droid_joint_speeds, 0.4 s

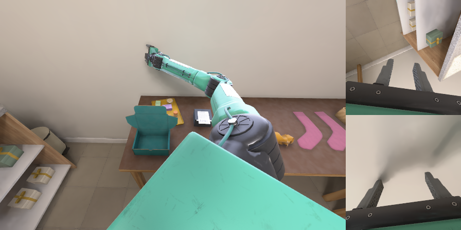R joints 53 59 -46 68 0 -25 -4, 811 -682 379, 91 -39 -11, 1 29 -96, 86. L joints 53 51 -43 79 66 -69 -63, 749 440 248, 50 -16 -85, 86 24 46, 40. Torso joints 748. Base. Head -52 46. Camera 101 -58 740, 43 -55 -72, -79 -62 0

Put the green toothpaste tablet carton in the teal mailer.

[-0.01, 0.02, 0.01, 0.06, 0.00, -0.04, 0.00, 0.19, -0.01, 0.01, 0.01, 0.00, 0.01, 0.00, -0.01, 0.63, 0.000, 0.000, 0.001, 0.003, 0.00, 0.00]
